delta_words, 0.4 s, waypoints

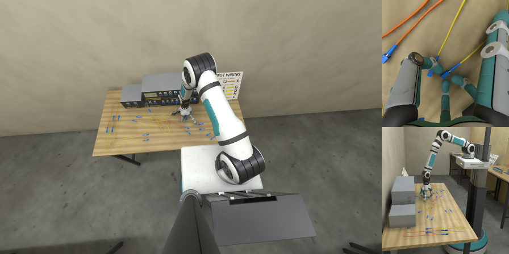R -44 949 531, 0 100 -1, 41 1 91, 25, tips 0 -21 132, 110 -36 132, 12 17 132, -12 17 133, -111 -36 131. Base. Camera 950, 0 91 41, 100 0 0

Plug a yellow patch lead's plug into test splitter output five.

R down 1 near 1 tipaway 0 open 3t500496502i502499498m500500500r500500500l498499498 B500500500
